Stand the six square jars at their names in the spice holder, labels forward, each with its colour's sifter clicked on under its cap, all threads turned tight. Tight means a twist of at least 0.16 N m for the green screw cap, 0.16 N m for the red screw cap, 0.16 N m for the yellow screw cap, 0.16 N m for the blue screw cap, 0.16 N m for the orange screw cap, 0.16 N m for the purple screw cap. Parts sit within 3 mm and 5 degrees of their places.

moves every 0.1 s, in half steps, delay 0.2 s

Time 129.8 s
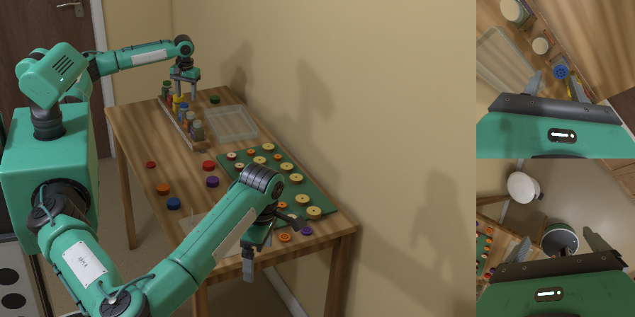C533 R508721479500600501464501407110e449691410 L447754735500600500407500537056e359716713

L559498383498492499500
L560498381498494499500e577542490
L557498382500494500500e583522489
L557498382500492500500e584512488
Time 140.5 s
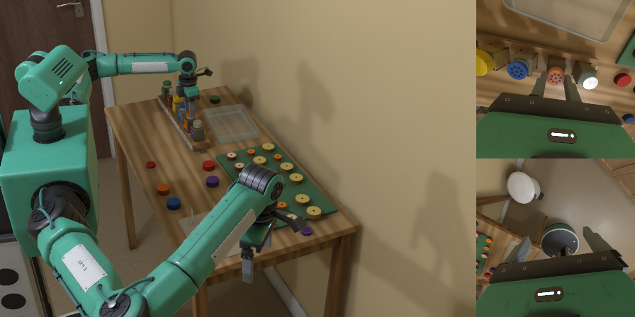C533 R507721478500600501464501407110e449693410 L448764726501600501543501410036e356711713

L498484499
L498480499
L497484498
hold
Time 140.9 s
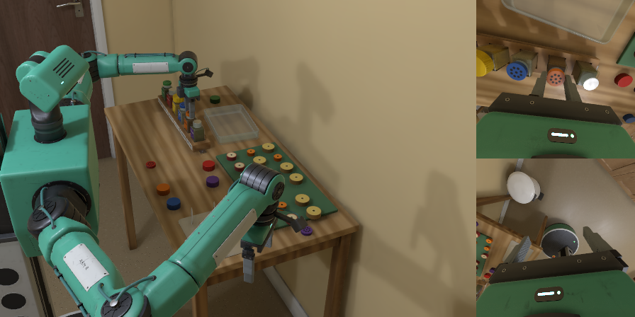C533 R508722479500600500464500407110e449693410 L448764726499600500543500410035e356711713

L497494498
hold
hold
hold
L498506499
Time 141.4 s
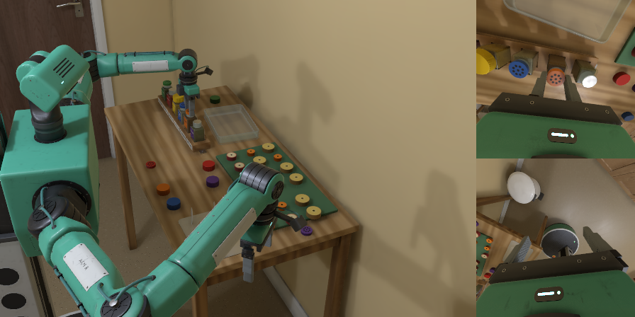C533 R508721479500600501464501407110e449693410 L448763726500600500543500410035e356711713

L498514499500500500519
L499512497
hold
hold
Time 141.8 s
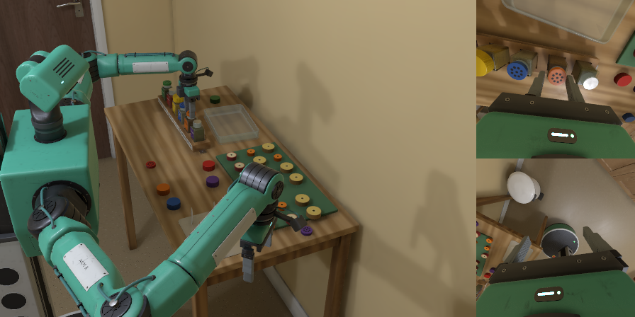C533 R507721479500600501464501407110e449693410 L448765726500600500543500410054e356711713

hold
hold
L498476499
L502454494500502500500
L523450463500510500500
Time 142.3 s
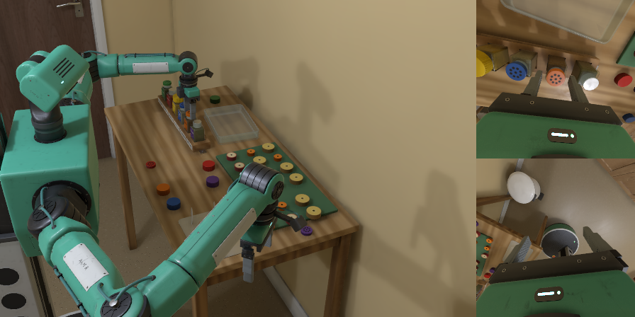C533 R507721479500600501464501407110e449693410 L448764726499600500543500410054e356711713

L547458428500520500500e551502506
L564476408500528500500
L570490398500530500500
L571498394500530500500
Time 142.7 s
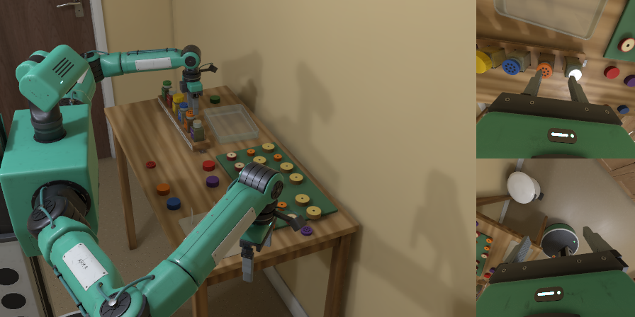C533 R508721479500600501464501407110e449692410 L457755713499600500530500405054e365712714

L569498392500532500500
L571498394498532499500
L571500394498530499500e600512479
L571500394500530500500e601506473
